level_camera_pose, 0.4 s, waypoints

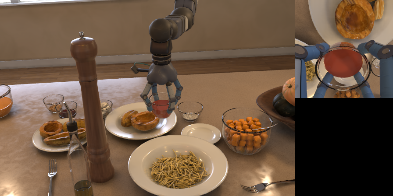R 27 521 977, 0 100 0, 90 0 43, 73, tips 0 -47 146, 46 0 146, 0 42 146, -43 0 146. Base. Camera 650, -2 45 89, 100 5 0
R507630494500600500590500543073t500500500i500500500m500500500r500500500 B500500500

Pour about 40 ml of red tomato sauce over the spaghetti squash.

R507630494500600500590500543058t500518496i476498494m499476493r525499493 B558447538
